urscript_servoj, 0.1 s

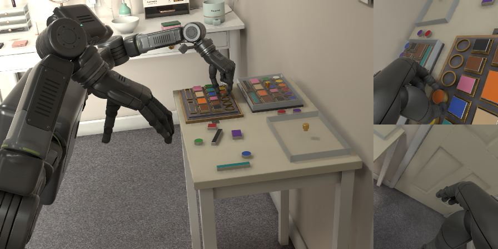R joints 164 76 -78 119 -72 111 -133, 368 -328 263, 0 0 -100, 100 0 0, 96, tips 15 -12 123, 21 106 124, 4 106 125, -13 107 122, -28 104 102. L joints 115 75 -82 90 105 -65 -22, 587 405 37, 2 -1 -100, -82 57 -2, 13, tips 14 -28 124, 15 -66 125, 7 -44 63, -10 -43 56, -22 -42 51. Torso joints 73. Base. Camera 478 -1168 684, -1 90 -44, 100 -2 -8
servoj([2.8619, 1.3182, -1.3642, 2.0753, -1.2635, 1.9456, -2.3168]) # right
rq_move(0) # right
set_thumb([0.015, -0.012, 0.123]) # right
set_index([0.021, 0.106, 0.124]) # right
set_middle([0.004, 0.106, 0.125]) # right
set_ring([-0.013, 0.107, 0.122]) # right
set_little([-0.028, 0.104, 0.102]) # right
servoj([2.0041, 1.3167, -1.4341, 1.5711, 1.8250, -1.1401, -0.3844]) # left
rq_move(221) # left
set_thumb([0.014, -0.028, 0.124]) # left
set_index([0.015, -0.066, 0.125]) # left
set_middle([0.007, -0.044, 0.063]) # left
set_ring([-0.010, -0.043, 0.056]) # left
set_little([-0.022, -0.042, 0.051]) # left
set_torso([0.073])
set_base([0.000, 0.000, 0.0000])

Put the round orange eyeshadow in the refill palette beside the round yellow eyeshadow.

rq_move(214) # left
set_thumb([0.015, -0.026, 0.124]) # left
set_index([0.015, -0.068, 0.125]) # left
set_middle([0.007, -0.045, 0.063]) # left
set_ring([-0.010, -0.043, 0.055]) # left
set_little([-0.021, -0.041, 0.052]) # left
